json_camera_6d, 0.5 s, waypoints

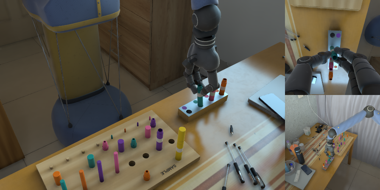R 200 -21 933, 9 74 67, -57 -51 64, 3, tips 0 -14 175, 15 13 177, -15 11 177. Base. Camera 686, 0 -77 -64
{"arm": {"position": [0.200, -0.021, 0.933], "rotation": [-0.815, 0.438, -0.379, -0.573, -0.512, 0.640], "gripper": 0.003, "thumb": [0.000, -0.014, 0.175], "index": [0.015, 0.013, 0.177], "middle": [-0.015, 0.011, 0.177]}, "base": [0.000, 0.000, 0.000]}

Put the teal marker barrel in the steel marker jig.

{"arm": {"position": [0.204, -0.013, 0.937], "rotation": [-0.818, 0.416, -0.396, -0.573, -0.534, 0.622], "gripper": 0.000, "thumb": [0.000, 0.007, 0.164], "index": [0.015, -0.006, 0.168], "middle": [-0.015, -0.005, 0.170]}, "base": [0.000, 0.000, 0.001]}
